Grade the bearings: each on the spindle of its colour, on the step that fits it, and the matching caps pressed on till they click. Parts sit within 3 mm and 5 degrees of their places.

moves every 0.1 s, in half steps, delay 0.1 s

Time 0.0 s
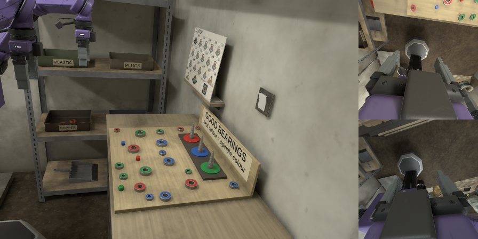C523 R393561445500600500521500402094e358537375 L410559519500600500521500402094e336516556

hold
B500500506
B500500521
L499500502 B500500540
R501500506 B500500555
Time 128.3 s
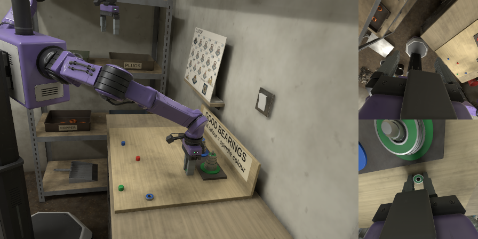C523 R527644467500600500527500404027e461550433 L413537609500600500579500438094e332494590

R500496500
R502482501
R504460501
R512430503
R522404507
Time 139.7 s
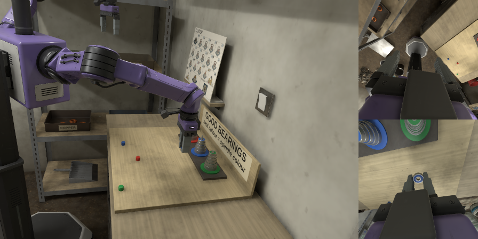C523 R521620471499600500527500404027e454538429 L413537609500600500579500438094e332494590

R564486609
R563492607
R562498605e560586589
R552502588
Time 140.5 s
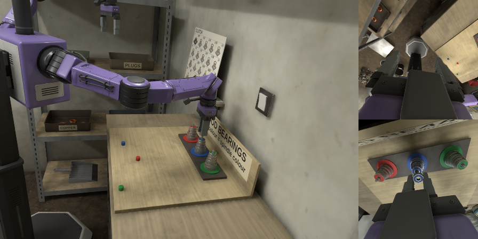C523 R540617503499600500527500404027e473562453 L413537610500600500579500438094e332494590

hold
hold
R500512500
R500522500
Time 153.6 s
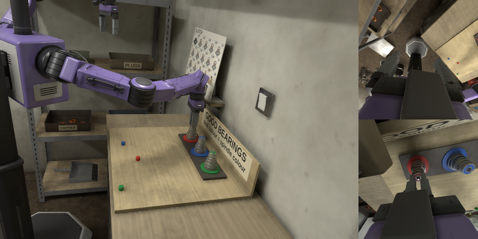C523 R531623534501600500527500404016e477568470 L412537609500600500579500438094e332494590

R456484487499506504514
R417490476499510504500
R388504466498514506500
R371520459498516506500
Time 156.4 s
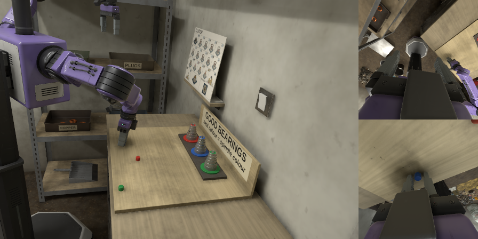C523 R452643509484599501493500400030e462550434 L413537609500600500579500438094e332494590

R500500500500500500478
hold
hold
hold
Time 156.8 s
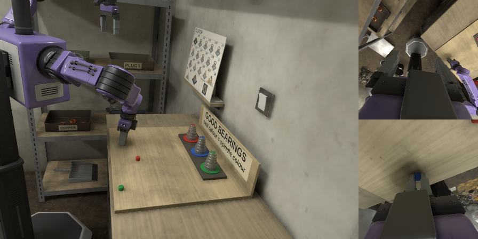C523 R452643509484599501493500400017e462550434 L413537609500600500579500438094e332494590

R502496501500502500500
R512482501500506500500
R527464499500514500500
R557446498500522500500
R585438495500530500500
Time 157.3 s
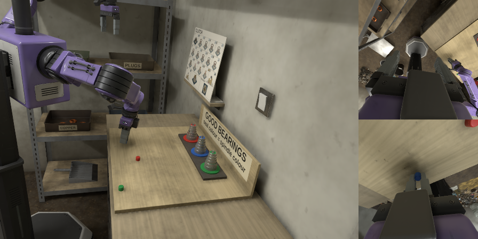C523 R455639509484599502488500401017e461549433 L413537609500600500579500438094e332494590

R610436495500534500500
R620440494500536500500e492484494
R624446495500536500500
R627450494500536500500
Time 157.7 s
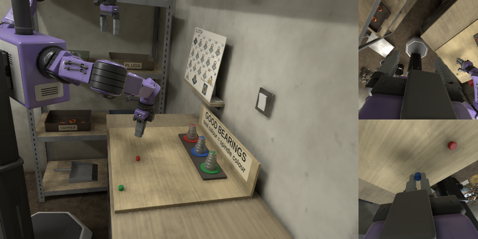C523 R473628508485599505468500405017e458546430 L413537609500600500579500438094e332494590

R629456495501536498500
R631460495501536498500
R633464493499536497500
R633468493498536499500
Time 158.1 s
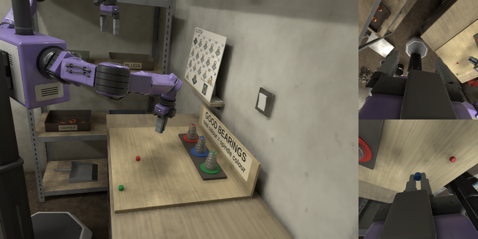C523 R496621507486599508449500414017e460547432 L413537609500600500579500438094e332494590

R634474494498536499500
R635480492499536497500
R637488494499536497500
R633496493499534497500
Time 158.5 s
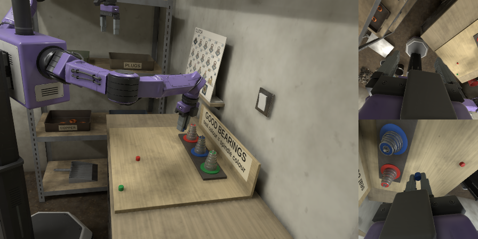C523 R520616505488599511431500428017e466554439 L413537609500600500579500438094e332494590

R610504495499530497500
R582508497499522497500
R546506500499514497500
hold
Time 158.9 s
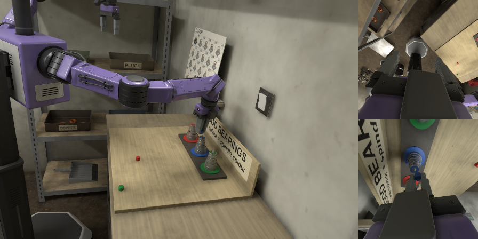C523 R538616505490599513420500440017e472561451 L413537609500600500579500438094e332494590

R503500499
hold
hold
R500508500
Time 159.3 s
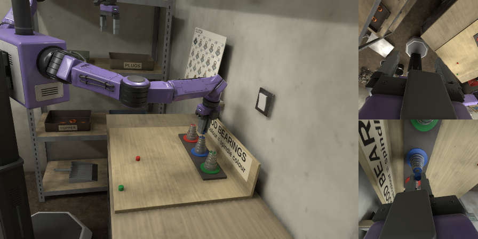C523 R539616504491599513419500442017e473561453 L413537609500600500579500438094e332494590

R500516500
R500524500
R500522500
R500516500
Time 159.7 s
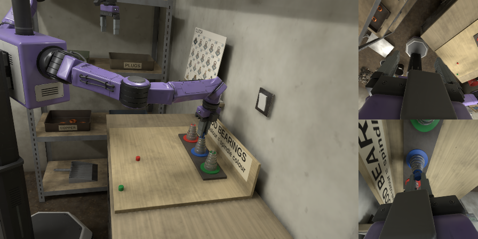C523 R539619505491599513419500441017e473562453 L413537609500600500579500438094e332494590

hold
hold
hold
R500500500498500499513
hold
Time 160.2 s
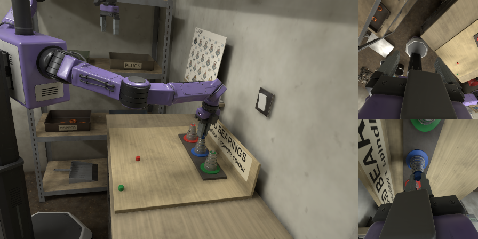C523 R539621505491599513419500441017e473562453 L413537609500600500579500438094e332494590

R500500500
hold
R500490500497500498500
R502474497490500493500
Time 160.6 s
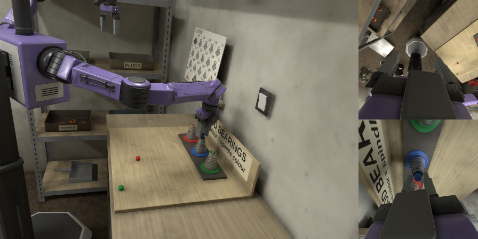C523 R539621504491599512419500442030e473562453 L413537609500600500579500438094e332494590

R503470495483500489500
R503480495480500487500
R502496497482500488500
hold
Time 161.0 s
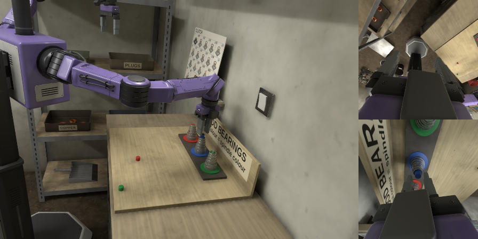C523 R540617504497600505419500441030e473561453 L413537609500600500579500438094e332494590

R501502498
hold
R498500499500500500479
hold
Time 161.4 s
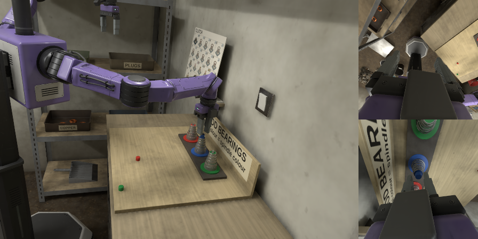C523 R540617504500600500419500442030e473561453 L413537609500600500579500438094e332494590

hold
hold
R500506500
R500518500
R500528500
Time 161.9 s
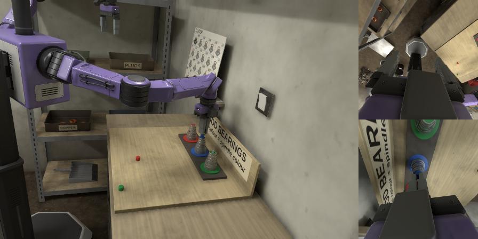C523 R540617504500600500419500442007e473561453 L413537609500600500579500438094e332494590

R500534500
R500536500
hold
hold
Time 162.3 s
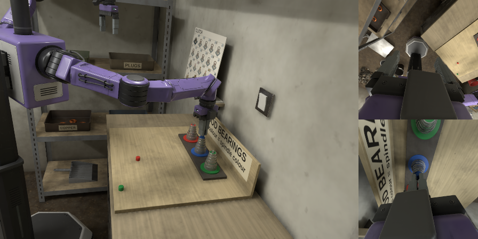C523 R540619503502600501419502442007e473561453 L412537609501600500579500438094e332494590

hold
R500514500
R498494499498498503500
R482486495498492503500
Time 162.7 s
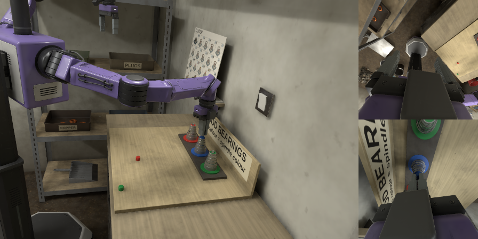C523 R540619503502600501419502442007e473561453 L412537609500600500579500438094e332494590

R461482486499484502523
R430484460500472500500
R408492436502462501500
R398502415502456501500e430432397
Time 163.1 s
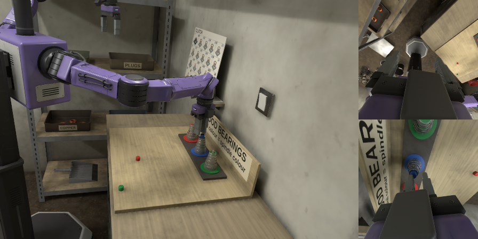C523 R535617501501600499424500435030e471558447 L414537609500600500579500438094e332494590

R398510407501456503500e419428402
R403514403499456502500e415426416
R403516403499456502500
R403518401499454502500
